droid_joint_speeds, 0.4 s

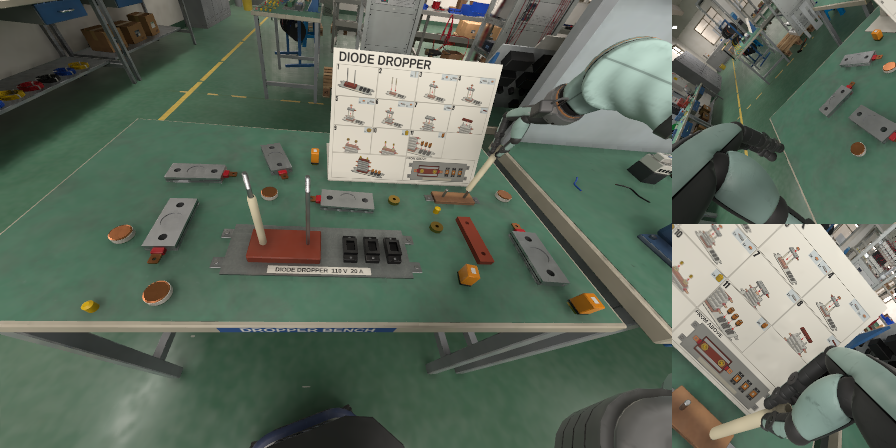R joints 94 109 -70 93 112 -72 46, 555 -524 154, 0 0 -100, 96 -26 0, 4, tips 13 28 105, 19 42 105, 5 49 106. L joints 120 107 -58 102 143 -111 55, 467 371 323, 0 0 -100, -98 20 0, 81, tips 13 10 103, 18 -89 104, 3 -90 105. Torso joints 118. Base. Camera 236 -28 394, 60 -25 -76, -29 -95 9

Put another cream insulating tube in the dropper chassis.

[0.35, -0.17, 0.36, -0.09, 0.27, -0.88, 0.37, 1.00, 0.000, 0.000, 0.000, 0.000, 0.000, 0.000, 0.000, 0.000, 0.000, 0.00, 0.00, 0.00, 0.00, 0.00, 0.00, 0.00, 0.00, 0.000, 0.000, 0.000, 0.000, 0.000, 0.000, 0.000, 0.000, 0.000, 0.000, 0.000, 0.000, 0.000]
